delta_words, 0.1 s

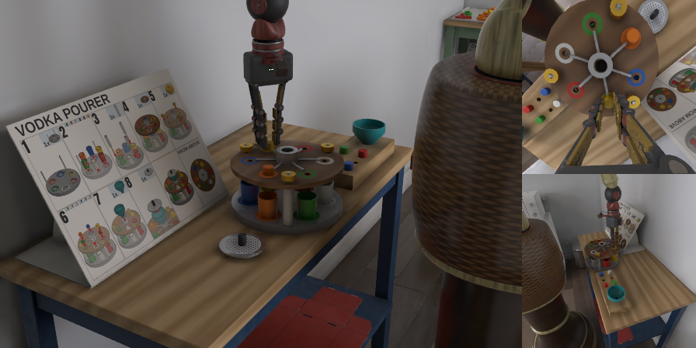R 14 492 1291, 1 100 -1, -94 0 -34, 19. Camera 1448, 0 41 91, 100 1 0

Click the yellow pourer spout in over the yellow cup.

R up 1 tipaway 0 open 11
